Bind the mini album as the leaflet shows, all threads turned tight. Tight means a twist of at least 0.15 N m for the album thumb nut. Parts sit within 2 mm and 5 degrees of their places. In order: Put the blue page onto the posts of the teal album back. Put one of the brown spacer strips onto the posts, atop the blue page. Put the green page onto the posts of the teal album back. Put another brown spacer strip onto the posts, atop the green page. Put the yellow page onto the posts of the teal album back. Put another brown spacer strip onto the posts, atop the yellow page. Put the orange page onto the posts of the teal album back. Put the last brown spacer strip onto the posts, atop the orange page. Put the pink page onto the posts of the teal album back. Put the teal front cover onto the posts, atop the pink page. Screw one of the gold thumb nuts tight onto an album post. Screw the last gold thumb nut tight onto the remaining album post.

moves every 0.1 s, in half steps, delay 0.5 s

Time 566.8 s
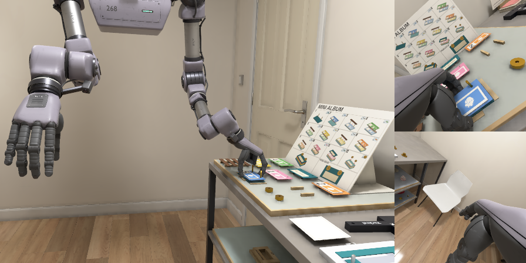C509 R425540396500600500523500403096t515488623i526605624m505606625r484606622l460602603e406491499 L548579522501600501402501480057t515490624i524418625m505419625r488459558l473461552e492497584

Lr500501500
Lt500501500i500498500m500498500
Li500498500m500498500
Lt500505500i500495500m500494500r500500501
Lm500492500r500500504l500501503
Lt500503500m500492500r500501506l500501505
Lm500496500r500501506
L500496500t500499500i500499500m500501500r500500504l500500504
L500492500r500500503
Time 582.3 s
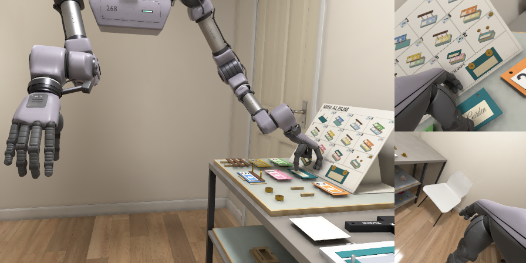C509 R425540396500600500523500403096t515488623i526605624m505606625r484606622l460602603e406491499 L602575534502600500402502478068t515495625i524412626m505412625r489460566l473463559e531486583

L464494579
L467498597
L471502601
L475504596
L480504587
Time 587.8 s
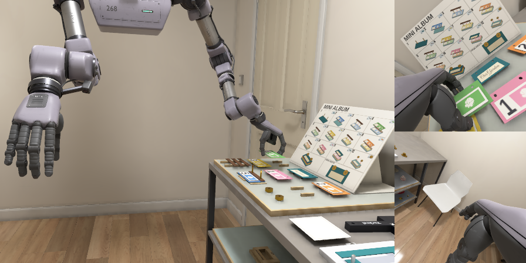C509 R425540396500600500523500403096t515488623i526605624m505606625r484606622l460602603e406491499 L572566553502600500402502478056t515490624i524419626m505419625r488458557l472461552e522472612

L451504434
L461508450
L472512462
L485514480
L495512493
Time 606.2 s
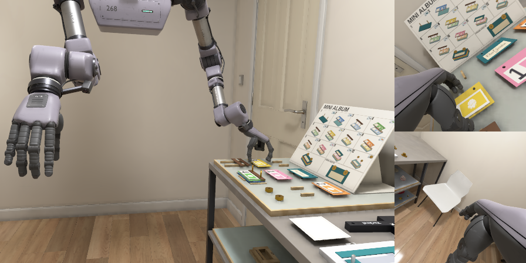C509 R425540396500600500523500403096t515488623i526605624m505606625r484606622l460602603e406491499 L564577569502600500402502478068t515495624i524412625m505412625r489460566l473463559e510474616

hold
Lt500497500i500501500m500502500
Lt500493500i500505500m500505500
Li499508500m500508500
Lt500495500i499505500m500505500
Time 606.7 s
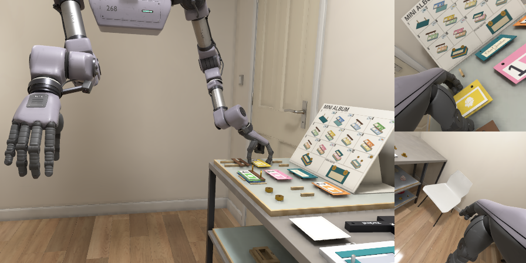C509 R425540396500600500523500403096t515488623i526605624m505606625r484606622l460602603e406491499 L564579569502600500402502478068t515494624i524412625m505412625r489460566l473463559e510475615

Lt500501500i500501500m500501500
Lt500495500i500501500
Lt500492500i500502500m500502500r500500497l500500498
hold
Lt501493500i500504500m500504500r500500497l500500497
Lr500500497
Ll500500498
Lm500504499r500500497l500500498
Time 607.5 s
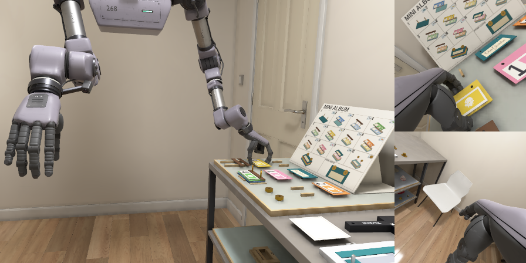C509 R425540396500600500523500403096t515488623i526605624m505606625r484606622l460602603e406491499 L564579569502600500402502478058t515489624i524417626m505417625r489460566l473463559e510475615

L500492500
L500478500t500493499r500499498l500499498
L498456496
L496440483
L485448452r500499499l500499499
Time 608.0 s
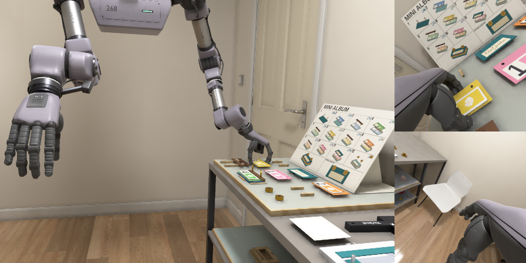C509 R425540396500600500523500403096t515488623i526605624m505606625r484606622l460602603e406491499 L564579569502600500402502478057t515489625i524417626m505417626r489460561l473463556e510475615

L474466419
L465486394
L464496390
L465500391
L465500394
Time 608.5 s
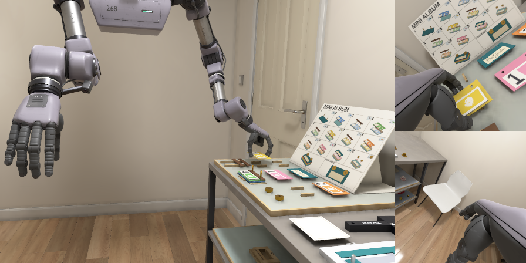C509 R425540396500600500523500403096t515488623i526605624m505606625r484606622l460602603e406491499 L563570567502600500402502478056t515489624i524417626m505417625r488459558l473462553e513470619

L468502401
L470502413
L478506433
L485512452
L492516475
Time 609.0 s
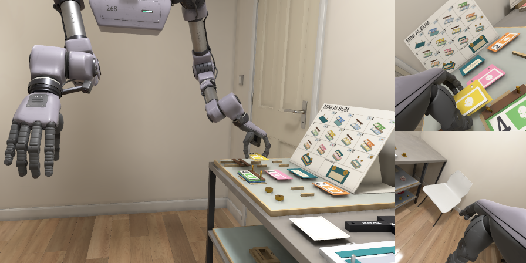C509 R425540396500600500523500403096t515488623i526605624m505606625r484606622l460602603e406491499 L554567541502600500402502478056t515489624i524417626m505417625r488458558l472461553e503484607

L496514492
L500508500
hold
hold
hold
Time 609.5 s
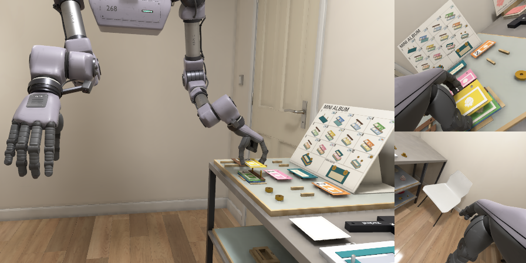C509 R425540396500600500523500403096t515488623i526605624m505606625r484606622l460602603e406491499 L548568522502600500402502478056t515489624i524417626m505417625r488458558l472461553e492495589

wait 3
L500504500
L500506500
L500506500
L500506500
L500508500
L500510500
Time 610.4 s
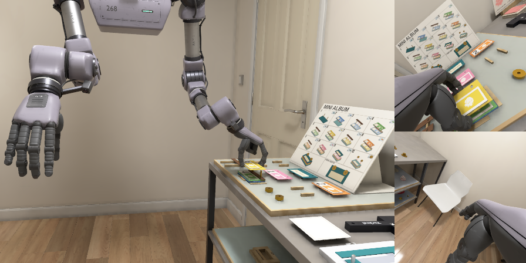C509 R425540396500600500523500403096t515488623i526605624m505606625r484606622l460602603e406491499 L548570522502600500402502478056t515489624i524417626m505417625r488458558l472461553e492496588

L500510500
L500512500
L500512500
L500512500
L500516500
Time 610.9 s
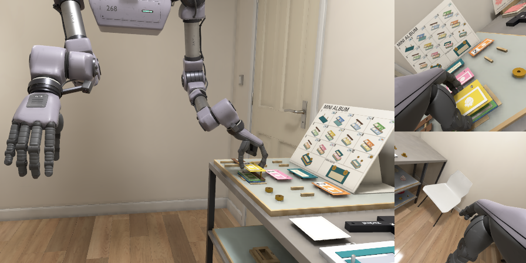C509 R425540396500600500523500403096t515488623i526605624m505606625r484606622l460602603e406491499 L548572522502600500402502478056t515489624i524417626m505417625r488458558l472461553e492496587

L500522500
L500518500
L500512500
hold
hold
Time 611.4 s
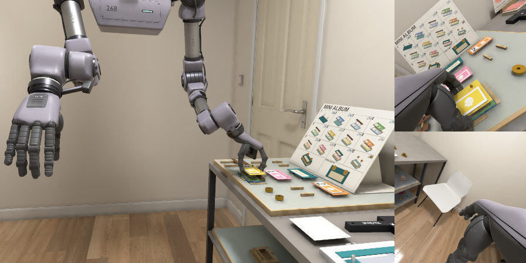C509 R425540396500600500523500403096t515488623i526605624m505606625r484606622l460602603e406491499 L548575522502600500402502478056t515489624i524417626m505417625r488458558l472461553e492497586

hold
Lt501496500i500502500m500502500
Lt500499500i500501500m500501500
Lt500501500i500499500m500499500
Lm500499500
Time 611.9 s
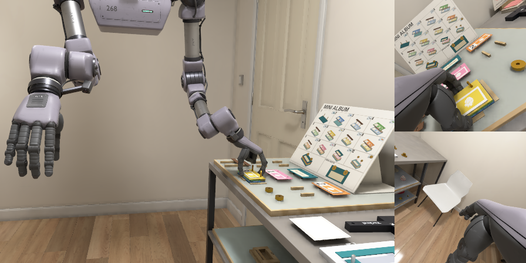C509 R425540396500600500523500403096t515488623i526605624m505606625r484606622l460602603e406491499 L548578522502600500402502478057t515489624i524417626m505417625r488458558l472461553e492497585

Lt500501500i500498500m500498500
Lt500501500i500498500
Lt500505500i500495500m500496500
Li500497500r500501504l500501503
Lt500503500i500498500r500501505l500501504
Lr500501506l500501505
L500496500r500501505l500501504
L500490500
L500482500
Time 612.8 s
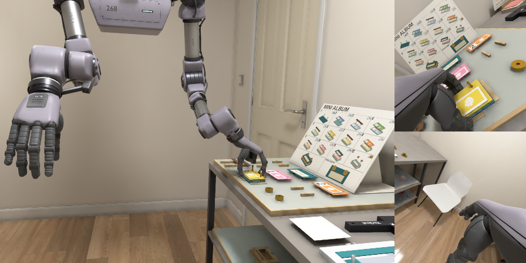C509 R425540396500600500523500403096t515488623i526605624m505606625r484606622l460602603e406491499 L548578522502600500402502478065t515493624i524413626m505414625r488458558l473461553e492497585

L500478500
L500482500
L500490500
hold
hold
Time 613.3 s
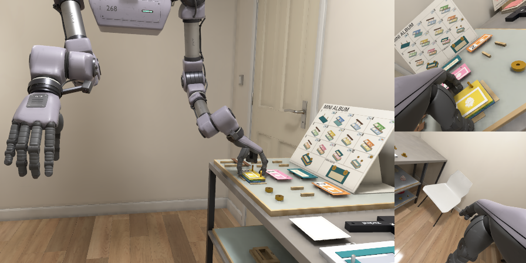C509 R425540396500600500523500403096t515488623i526605624m505606625r484606622l460602603e406491499 L548577522502600500402502478068t515495624i524412626m505412625r489460565l473463559e492497585

L500488500t500497500i500501500m500502500
L499478504t500494500i500504500m500505500
L495472525t500491500i499507500m500509500
L492474548t500489500i499510500m500510500
L487484572t500489500i499511500m500511500
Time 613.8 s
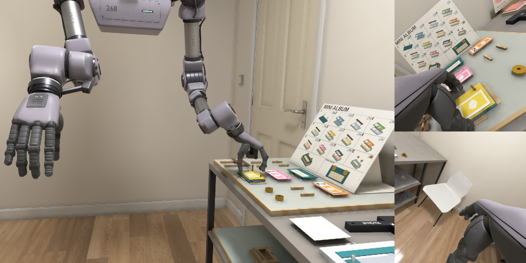C509 R425540396500600500523500403096t515488623i526605624m505606625r484606622l460602603e406491499 L548574522502600500402502478068t515495624i524412626m505412625r489460566l473463559e492496587

L486496587501500498500t500490500i499511500m500511500
L483502593t500491500i499511500m500511500
L482504594t500491500i499506500m500505500
L483504590t500497500i499506500m500505500
L483504590500500497500t500497500
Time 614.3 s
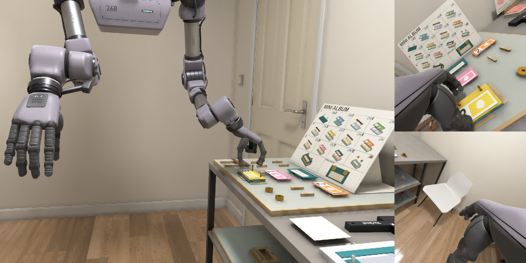C509 R425540396500600500523500403096t515488623i526605624m505606625r484606622l460602603e406491499 L547569527502600500402502478052t515486624i524419626m505421625r489460566l473463559e492494593

L486504587i500503499m500502499
L486506577t501493499i500504499m500504499r500499498l500499498
L490512559t500498500i500500499m500501500r500500501l500500501
L491518542i500499500m500499500r500500501l500500501
L495520522501498498500
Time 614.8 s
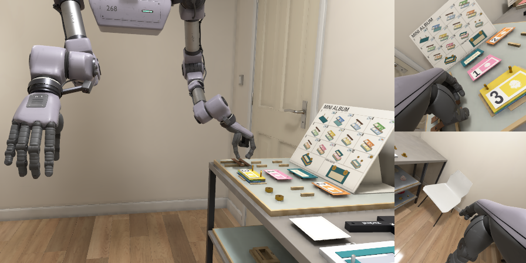C509 R425540396500600500523500403096t515488623i526605624m505606625r484606622l460602603e406491499 L543569552502600501402503478024t515473624i522434626m505434626r489460566l473463559e490480614

L499516507m500499500
L498510499t500501500
L500504500
hold
hold
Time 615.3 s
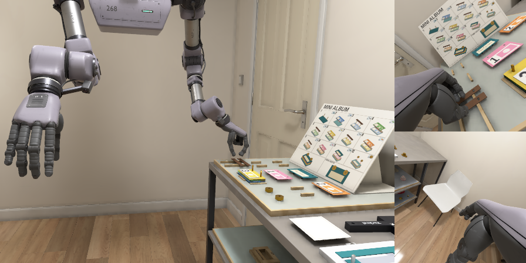C509 R425540396500600500523500403096t515488623i526605624m505606625r484606622l460602603e406491499 L540572569504600501402504478019t515470624i522436625m505436625r489460566l473462560e489473621

hold
hold
hold
L502512501
L503522500
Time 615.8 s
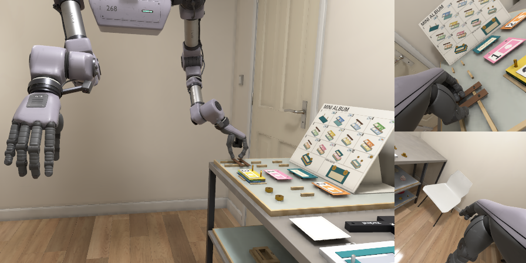C509 R425540396500600500523500403096t515488623i526605624m505606625r484606622l460602603e406491499 L540573569504600501403504478020t515471624i522436625m505436625r489460566l473462560e489474620

L498522499
L493516496
L487508497
L485504496
L490500497
L496500499
L504500501
